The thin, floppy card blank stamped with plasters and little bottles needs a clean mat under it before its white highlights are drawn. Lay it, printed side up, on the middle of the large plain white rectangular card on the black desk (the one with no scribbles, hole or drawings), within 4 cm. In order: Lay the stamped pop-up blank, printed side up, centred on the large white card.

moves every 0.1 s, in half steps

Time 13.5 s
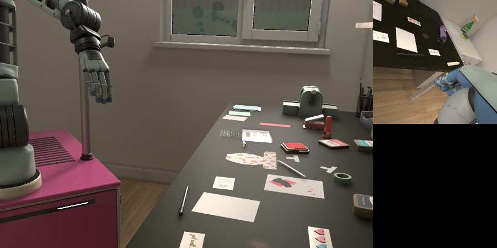C515 R446549494499600500551500414081t513490603i518589604m503590605r489590602l476588586e349475574

R499498501t503500500i500503499m500503500r500503499
Rt520512500i502510495m500515496r498516493l497507495
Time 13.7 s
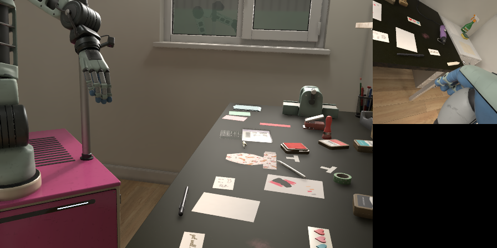C515 R445549494499600500551500414081t515490604i518591604m503592605r489592602l476588586e349475575

Rt522522500m500518494r497518491l496505496
Rt517536499i502509495m500516494r497518490l495505496
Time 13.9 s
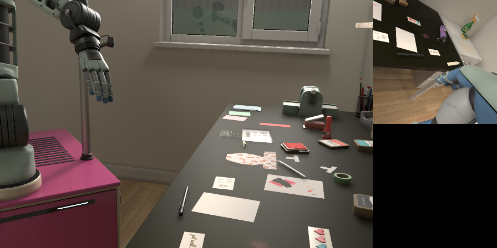C515 R445549494499600500551500414081t532505604i519595602m503605601r487606595l474591584e349475575

Rt508541494i501508496m500510496r498516487l496505496
Rt502543485i500508495m500507497r498513488
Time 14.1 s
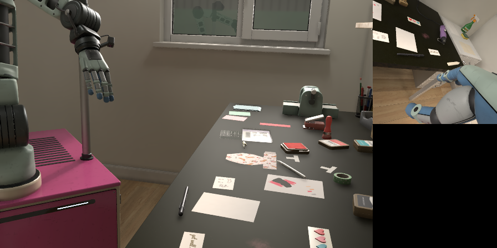C515 R445549494499600500551500414062t536531602i520600599m503611599r486616588l471593582e349475575

Rt498540477i500508495l498505496
Rt496531476i501508494l498505495
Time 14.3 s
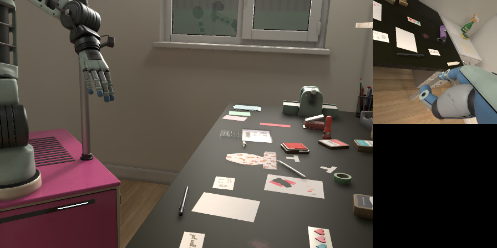C515 R445549494499600500551500414039t535556587i520603598m503614597r485621582l470596580e349475575

Rt496519481m500501500l498505495
Rt499509488i501506496r500501500l499505495
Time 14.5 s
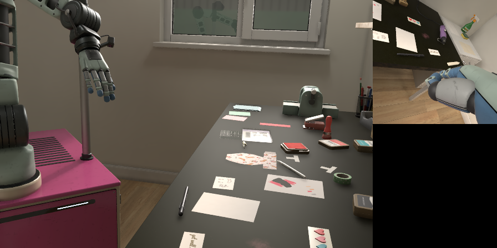C515 R445549494499600500551500414029t534568575i520606596m503614597r485621582l469599577e349475575

Rt506504490l499505495
Rt509504491l499504495
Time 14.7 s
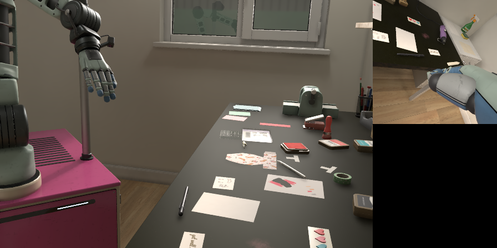C515 R445549494499600500551500414029t538571570i521609593m503615597r485622582l469602574e349475575

Rt509504491
Rt506504491l499502497
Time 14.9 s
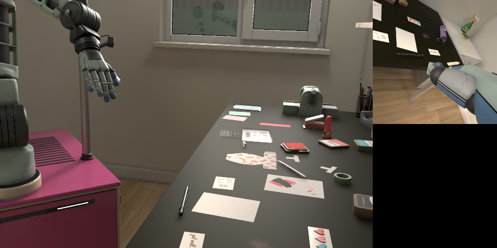C515 R445549494499600500551500414026t543573564i521609593m503615598r485622582l469602573e349475574

Rt504503492l499503497
hold
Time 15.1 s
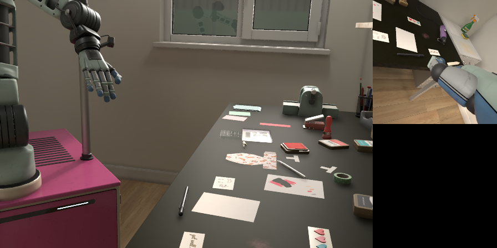C515 R445549494499600500551500414024t546576559i521609593m503615598r485622582l468604572e349475574

hold
Rl500499500
Rl500499501
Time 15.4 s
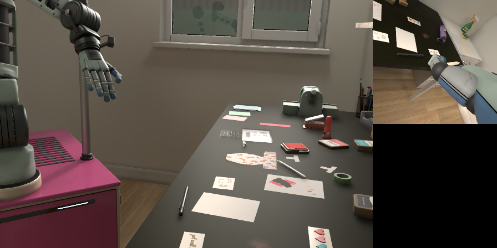C515 R445549494499600500551500414024t546576557i521609593m503615598r485622582l468603571e349475575

hold
hold
R517504508500498500500
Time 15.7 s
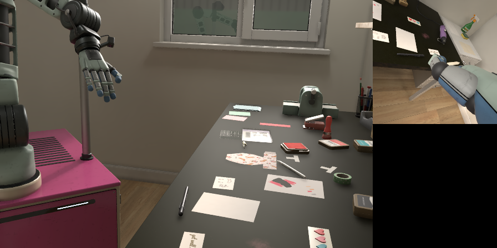C515 R446549494500600500551500414024t546576557i521609593m503615598r485622582l468604571e349475575

R537512516499496501500
R560520524497492503500
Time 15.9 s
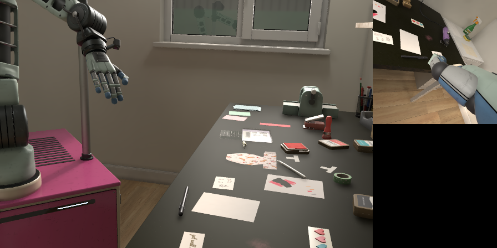C515 R451551496499600499553500415024t546576557i521609593m503615598r485622582l468604571e351474573

R577526529497490503500
R590532533497490503500
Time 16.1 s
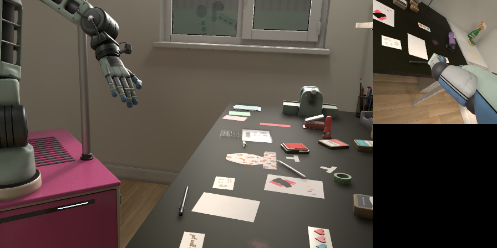C515 R460554499497600498556500417024t546576557i521609593m503615598r485622582l468604571e357472570

R596534536497488503500
R597534537497488503500
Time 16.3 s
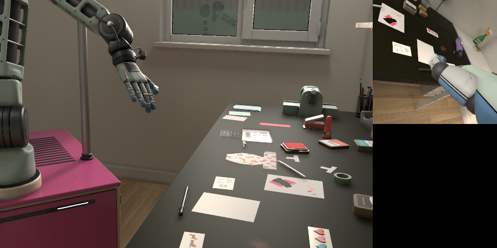C515 R470558503496600497560500420024t546576557i521609593m503615598r485622582l468604571e365470565

R594532535497488503500e575484433
R577526529497490503500e561486428
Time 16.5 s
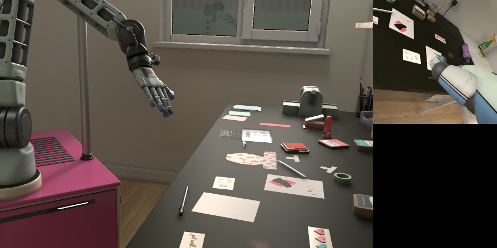C515 R480562506494600495563500422024t546576557i521609593m503615598r485622582l468604571e374469559

R559520526499492501500e548492447
R551516524497494500500e548504488
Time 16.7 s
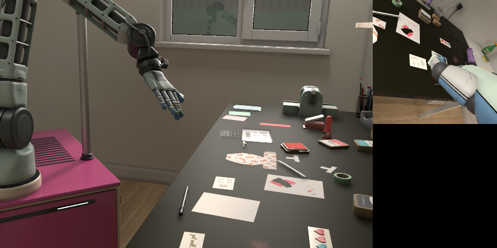C515 R486564508494600495565500424024t546576557i521609593m503615598r485622582l468604571e379468553

R553516523497492500500e553514523
R566522527499490501500
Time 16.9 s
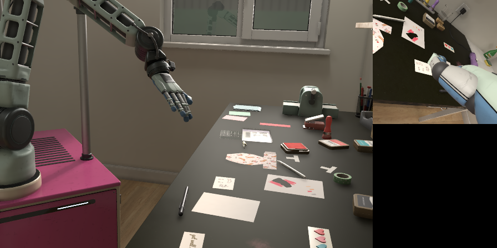C515 R492566511494600493567499426024t546576557i521609593m503615598r485622582l468604571e385469555

R583528532497490503500
R591532535497490503500e591534538
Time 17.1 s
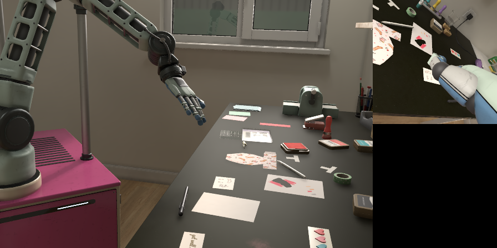C515 R502569514492599492569499428024t546576557i521609593m503615598r485622582l468604571e394473561

R593534536497488503500e587532511
R596534536497488503500e586536508
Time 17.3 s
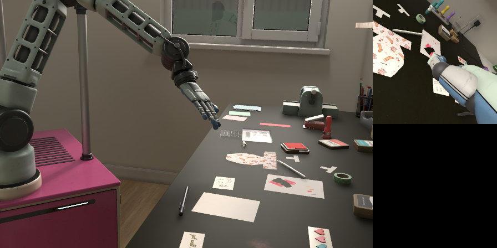C515 R512573518491599490573500431024t546576557i521609593m503615598r485622582l468604571e404476562

R597534537497488503500e587548531
R596534536497488503500e584558545
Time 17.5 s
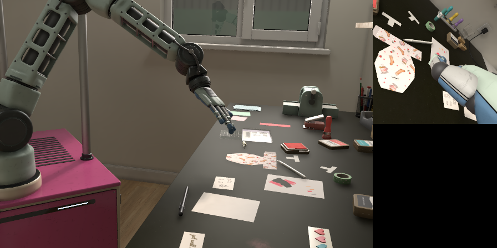C515 R523577522490599489576500435024t546576557i521609593m503615598r485622582l468604571e413481565

R596532536497486503500e582566550
R593530536497488503500e576566545
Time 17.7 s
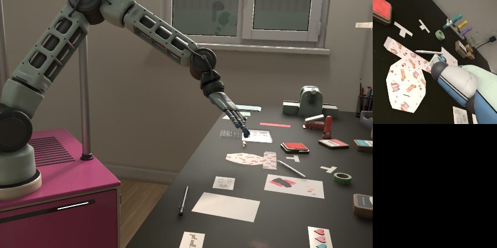C515 R534581525489599487579501438024t546576557i521609593m503615598r485622582l468604571e423488570

R584528533497490500500e569562532
R566524527497490500500e553552523
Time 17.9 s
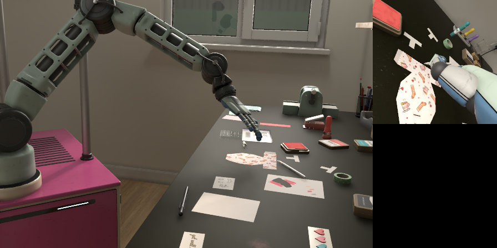C515 R542584528489598486581501441024t546576557i521609593m503615598r485622582l468604571e430495574

R546516519e537540519
R524506509500496500500e519524512
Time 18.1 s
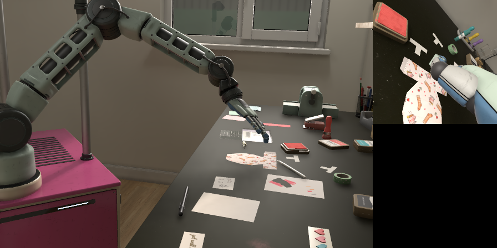C515 R547586530489598485582501443024t546576557i521609593m503615598r485622582l468604571e435500576

Re506508506
R497496500
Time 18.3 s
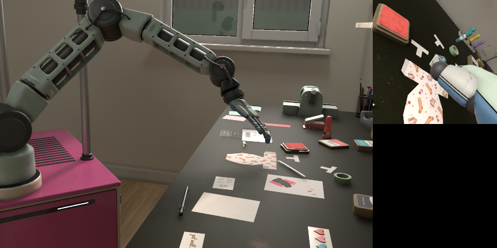C515 R547586530489598485582501443024t546576557i521609593m503615598r485622582l468604571e436501577

hold
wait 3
R496496499
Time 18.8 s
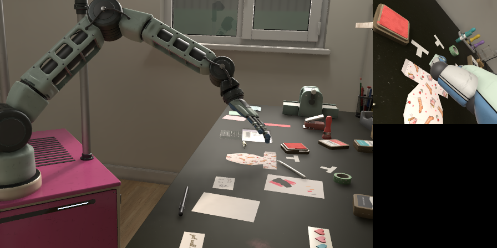C515 R547586530489598485582501443024t546576557i521609593m503615598r485622582l468604571e435501577

hold
hold
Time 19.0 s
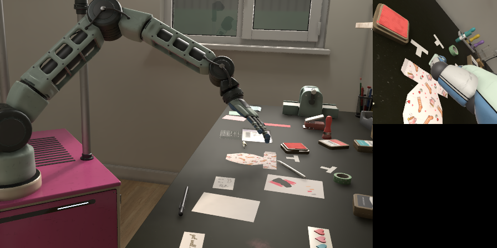C515 R547585530489598485582501443024t546576557i521609593m503615598r485622582l468604571e435501577

hold
R511504500
R527514501
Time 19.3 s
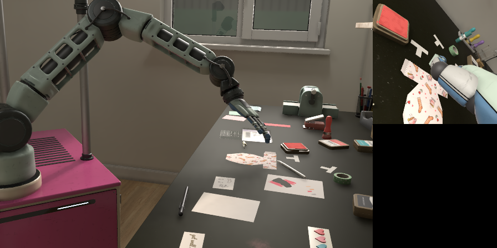C515 R548586530489598485582501443024t546576557i521609593m503615598r485622582l468604571e436501577

R541530500e541544509
R548540502e548554510
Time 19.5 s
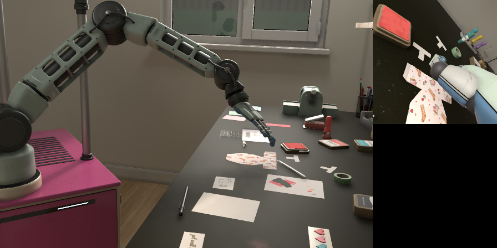C515 R552589530489598485582501443024t546576557i521609593m503615598r485622582l468604571e440506577

R537544502
R518540501
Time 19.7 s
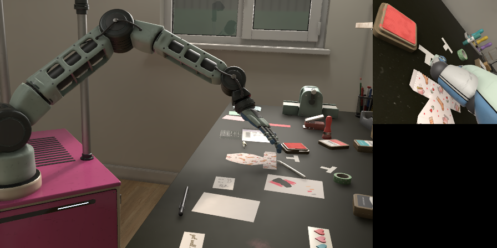C515 R557594530488598485582501443024t546576557i521609593m503615598r485622582l468604571e445511578

R507532501
R500524500
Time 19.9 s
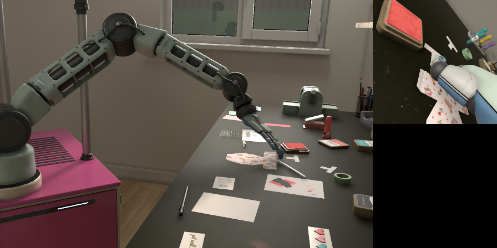C515 R558598530489598485582501443024t546576557i521609593m503615598r485622582l468604571e447514578

hold
R497502500
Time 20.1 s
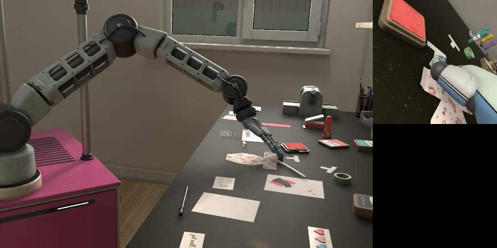C515 R558600530489598485582501443024t546576557i521610593m503616597r485622582l468604571e447514579

Ri500501499m501498501
Ri500504496m502497501
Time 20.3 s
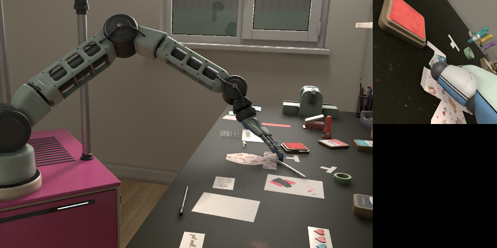C515 R558600530489598485582500443024t546576557i521610593m503615597r485622582l468604571e447514579

Ri500506494m502497502
Rm502496503e501490484
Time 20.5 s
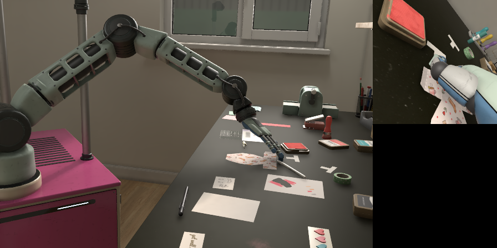C515 R558600530489598485582500443025t546576557i520612591m503615596r485622582l468604571e447514579

Ri500503497e502480469
Ri500499501m502495504e502478463
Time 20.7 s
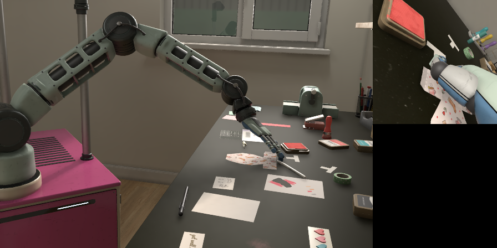C515 R558600530490598485582500443025t546576557i520612590m504615597r485622582l468604571e447512576

Ri500498502m502495504e502480463
R490504502i500498502
